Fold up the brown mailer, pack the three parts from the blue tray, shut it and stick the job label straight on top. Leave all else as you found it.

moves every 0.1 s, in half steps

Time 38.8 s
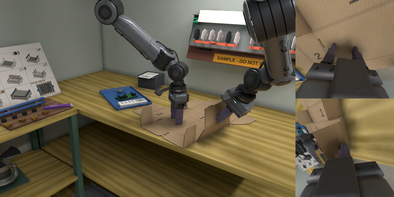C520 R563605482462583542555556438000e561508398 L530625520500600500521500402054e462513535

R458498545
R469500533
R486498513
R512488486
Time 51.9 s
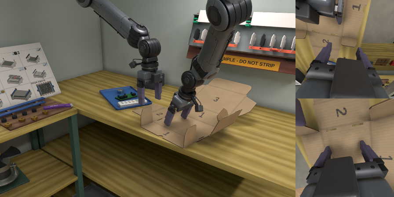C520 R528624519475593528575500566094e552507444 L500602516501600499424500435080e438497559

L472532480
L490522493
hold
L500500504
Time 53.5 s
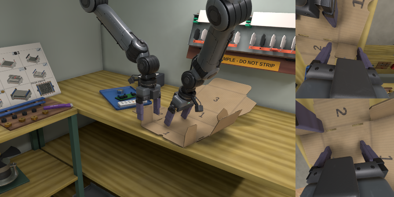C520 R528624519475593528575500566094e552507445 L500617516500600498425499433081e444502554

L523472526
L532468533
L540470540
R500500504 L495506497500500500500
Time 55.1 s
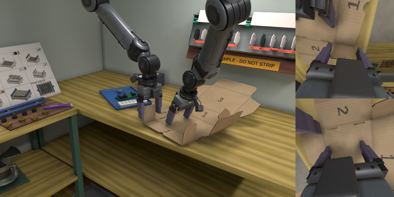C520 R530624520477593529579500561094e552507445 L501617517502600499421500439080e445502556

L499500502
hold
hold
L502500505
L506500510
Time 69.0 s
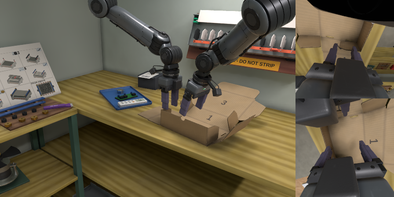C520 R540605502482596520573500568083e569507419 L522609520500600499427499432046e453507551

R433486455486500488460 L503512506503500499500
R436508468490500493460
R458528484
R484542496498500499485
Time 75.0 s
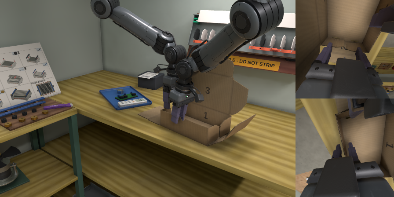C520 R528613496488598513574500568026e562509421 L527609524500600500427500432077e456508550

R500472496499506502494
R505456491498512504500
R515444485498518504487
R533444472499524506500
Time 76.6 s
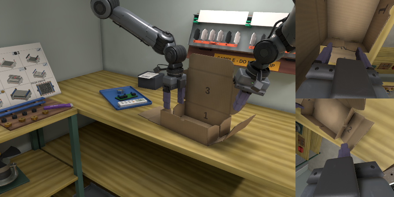C520 R572587464474593527596528495000e575493377 L527609524500600500427500432077e456508550

R556512469498530517500
R545520476498530517500
R540526485496530516500
R533532488495530518500
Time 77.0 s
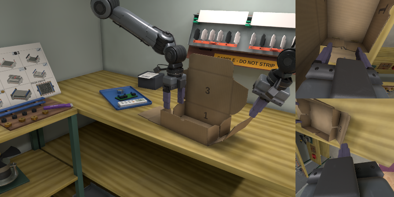C520 R585591457469589533586541470000e576493378 L527609524500600500427500432077e456508550

R532534492497530519500
R515542497495528518500
R501550503495528518500
R491556509496528516500
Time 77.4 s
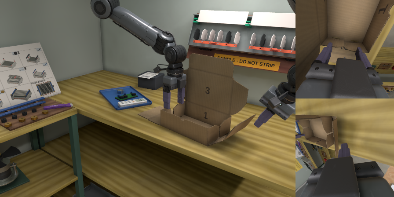C520 R589600457464585538570551451000e576497385 L527609524500600500427500432077e456508550

R485558510494524515500
R485546508495518513500
R491530504498512508500
R496516500498506504500
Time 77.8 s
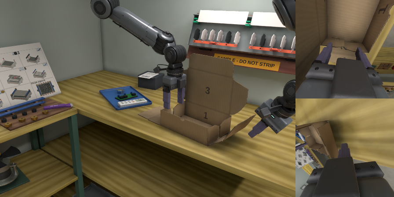C520 R587610460462583541557556440000e575501395 L527609524500600500427500432077e456508550

R496504498
hold
hold
hold
hold
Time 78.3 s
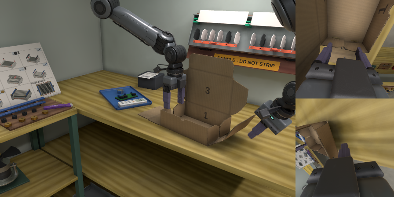C520 R587611460462583541556556439000e575501395 L527609524500600500427500432077e456508550

R496500495
hold
hold
hold
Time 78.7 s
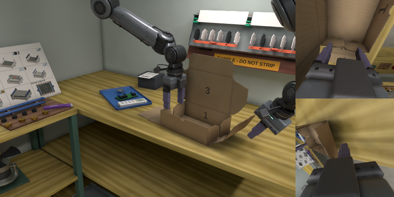C520 R586611460462583541556556439000e574501395 L527609524500600500427500432077e456508550

R490504506
R481510515 L493512496
R472512523500502500500 L495512497
R470510527 L496512498
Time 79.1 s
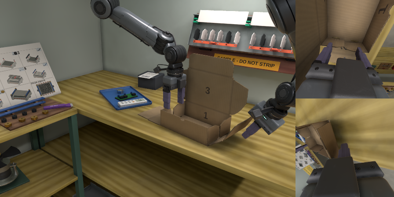C520 R582613464462583541556556439000e573503396 L527609524500600500427500432077e456508550

R468498530 L498512499
R468484530498500499524
R470472527
R471468530500500500540
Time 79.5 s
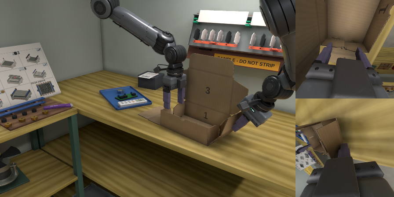C520 R575608471462583541556555439000e569504395 L527609524500600500427500432077e456508550

R469476533502500501540
R467490537500500500540
R468506535499502497537
R472516531498502492500
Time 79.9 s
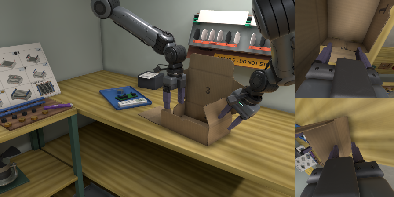C520 R568608478464584540557554438048e565506396 L527609524500600501427501432076e456508550

R479516530494504481500
R483512532494508474500
R485508528494508474500
R490504519493506478500
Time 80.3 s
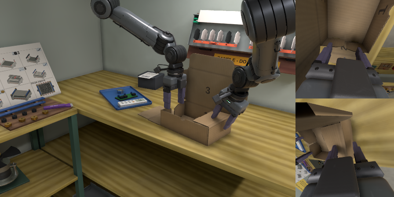C520 R566609484481591537562540433050e559508395 L527609524500600500427501432077e456508550

R497502510496504486500
R499502502
hold
hold
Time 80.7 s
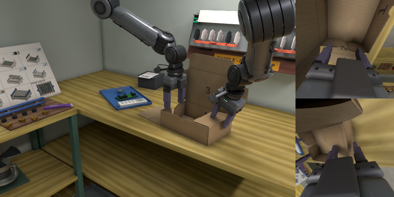C520 R565609485485592537563537432050e557508394 L527609524500600500427501432077e456508550

hold
R502504501498502490500
R503508506500504479500
R506512510498506470500e488502493
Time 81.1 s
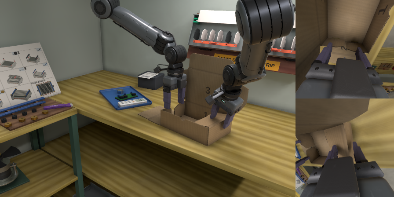C520 R566610486495593536565531430050e556508393 L527609524500600500427501432077e456508551

R508512511498508465497
R510514510499506463500
R511518508498506462500
R514522508498506461496
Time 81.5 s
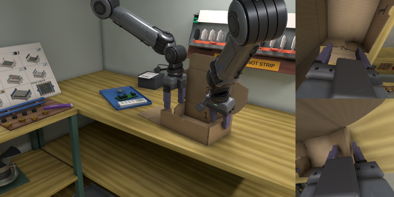C520 R568613489522591535567512427043e553510395 L527609524500600500427501432077e456508551

R515524506502504462493
R514526503505502469500
R513526505507500474500
R510526503507500483500
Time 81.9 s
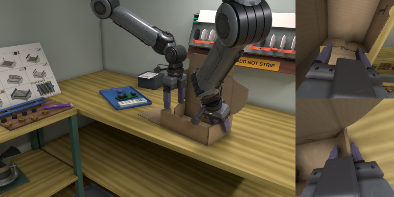C520 R570619490541583538568500427041e549512403 L527609524501600500427501432077e456508550

R506524501505502491500
R503516499
R500506500501500498500
R502502496
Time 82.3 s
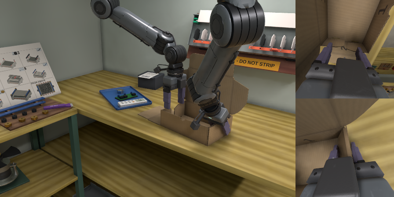C520 R571621490544581540568500426041e547513407 L527609524501600500427501432077e456508550

hold
R502502496500500500460
hold
hold
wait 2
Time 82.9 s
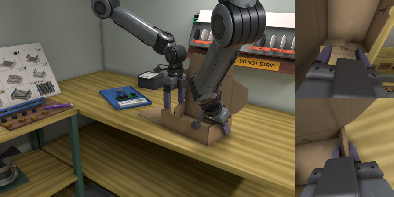C520 R571621490543581540567501426027e547513406 L527609524500600500427501432076e456508551

hold
R497504501
R498504499
R503504495
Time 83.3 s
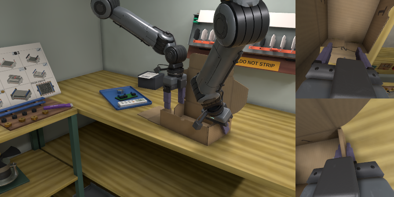C520 R572621489542581540568501427013e548512405 L527609524500600501427501432076e456508551

R504502493
R505502491
hold
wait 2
R506506492501502498508
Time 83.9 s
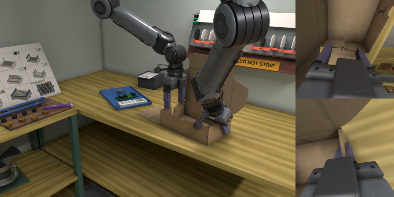C520 R572621489542581540568500427013e548512404 L527609524501600500426501432077e456508551

R506510492
R506518492
R505528491
R505532491
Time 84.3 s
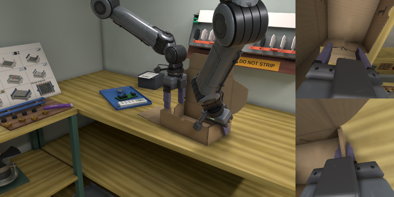C520 R572622489542582540568501427014e548512405 L527609524501600500426501432076e456508551

R505536491
R506536492
R507536495504502493492 L495512502
R507530495504502493504e493506530
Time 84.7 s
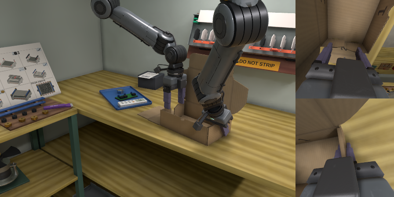C520 R572622489540583538568501427014e548512406 L527609524500600501426501432076e456508551

R497500501500500500500 L498500499500500500500
hold
hold
hold
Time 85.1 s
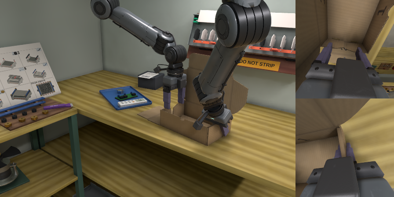C520 R572622489539584537568500427014e549513405 L527609524500600501426501432077e456508551

hold
R500504500504500497492
R503506499
R504510497
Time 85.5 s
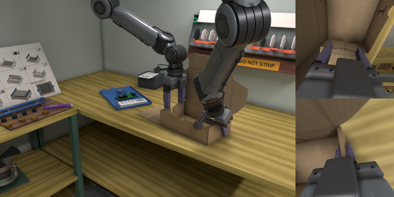C520 R572622489539584538568501427014e549512405 L527609524500600501426501432077e456508551

R504512497
R504512497504500497504
hold
hold
hold
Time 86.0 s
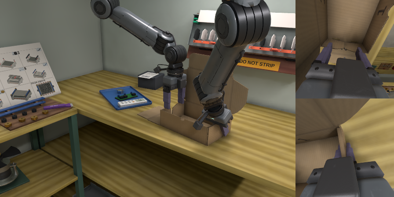C520 R572622489539584538568501427013e549512405 L527609524500600500426501432077e456508550

hold
hold
hold
L499490502500494500496
L499478502500488500479
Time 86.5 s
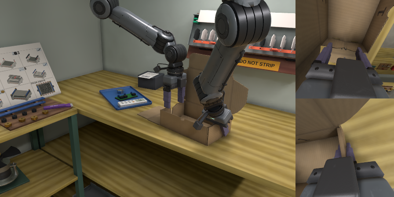C520 R572622489539584538568501427013e549512405 L527608524500600500428501431077e455508550

L494470506500480500500
L489470512500472500462
L482482517499468502500
L480492521499466502463
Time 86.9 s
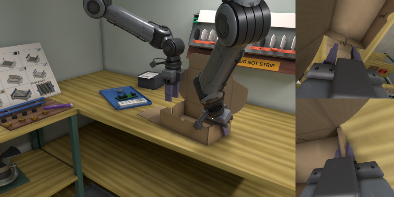C520 R572622489539584538568501427013e549512405 L524602527500600500445500416037e449507547

L478496524500464500500
L476498523500464500477
L477498522500466500500
L479498523500466500492
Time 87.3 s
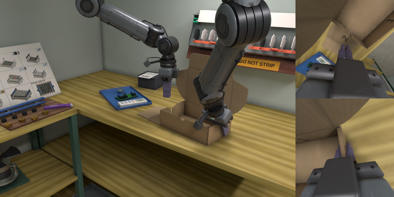C520 R572622489539584538568501427013e549512405 L520601531500600500467499406004e442506543

L476502523500464500500
L476504523501464498500
L475510525503466499500
L476516528502466501500
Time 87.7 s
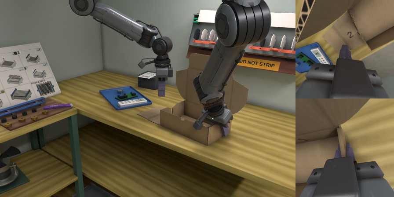C520 R572622489539584538568501427013e549512405 L514603538500600500497500400000e437504540

L474520527500466500500
L474522527500466500500
L473522529502466501500
L474522527502464501500
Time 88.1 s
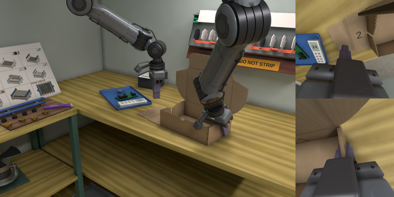C520 R572622489539584538568501427013e549512405 L508608544500600501524501403000e434504535

L471522528502464501500
L474522527500466500500
L474524527500466500500
L474522527502466501500
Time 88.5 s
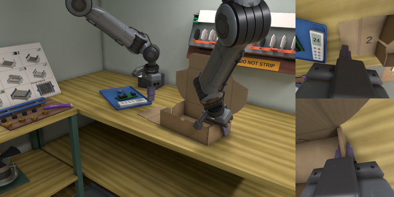C520 R572622489539584538568501427013e549512405 L503612549499600500546501411000e434504531

L474522527502466501500
L474520527500468500500
L482516520500476500500
L489510512502484501500
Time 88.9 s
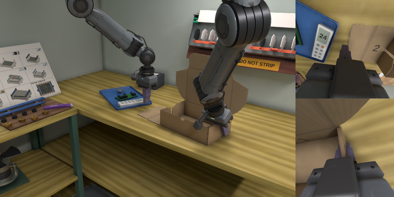C520 R572622489539584538568501427013e549512405 L498617555499600501566501425000e435505527

L494504506
L496500503500498500500
L499500502
hold
hold
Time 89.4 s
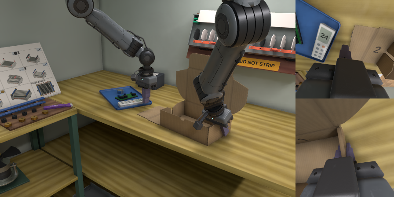C520 R572622489539584538568501427013e549512405 L497617555499600501568502427000e435505527

hold
L499514502
L497528501501498498500
L498536499
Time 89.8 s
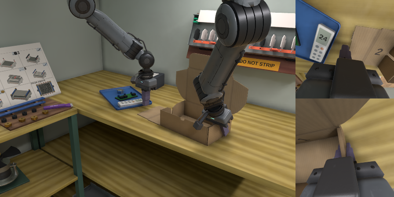C520 R572622489539584538568501427013e549512405 L497622555499600501569501427000e436506527

L499536497502498501500
L502524496
L506512494
L507504490
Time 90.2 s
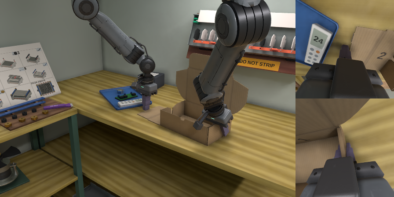C520 R572622489539584538568501427013e549512405 L497626554498600502569503428000e440507528

L513500489499500497500
L511500488497500496500
L505496496494500494500
L505488496485500485500
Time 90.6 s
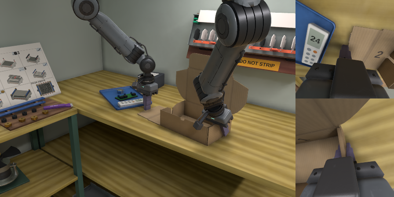C520 R572622489539584538568501427013e549512405 L499625553502600498569497428000e440507527

L506480492477500479500
L507474490475500475500
L510470490473500474500
L515470485473500474500
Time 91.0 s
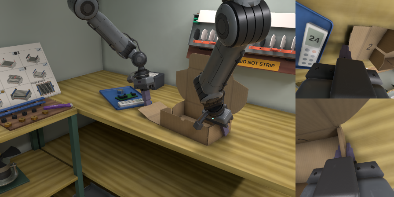C520 R572622489539584538569501427013e550512405 L500620552518597482567475430000e438507526

L519470481473500474500
L527472471473500474500
L536476463477500476500
L542482456483500482500
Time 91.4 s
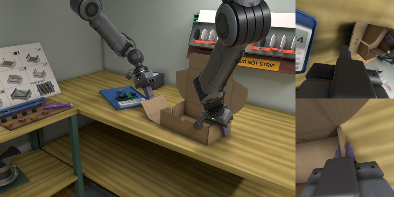C520 R572622489539584538569501427013e550512405 L505614547535587464560450437000e440507529

L541490458488500489500
L531502467
L523514474
L507530490
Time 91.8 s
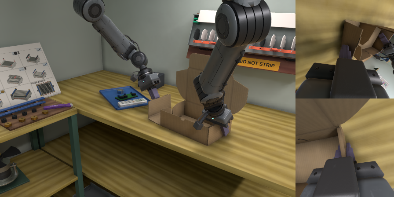C520 R572622488539584538568501427013e549512405 L511614540539583460557444440000e444509527

L495540504
L490538510
L490530510
L496510503
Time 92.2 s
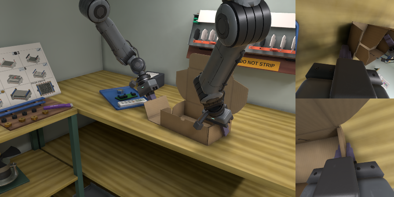C520 R572622488539584538568501427013e550512405 L510622542539583460557444440000e448510531

L506488494
L508472489
L513464484
L518460480
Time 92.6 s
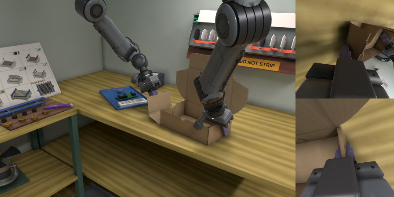C520 R572622488539584538569501427013e550512405 L512615539538583460558445440000e445509528

L522458476500500500522
L527460471
L531464467499500497540
L533474463499500497540
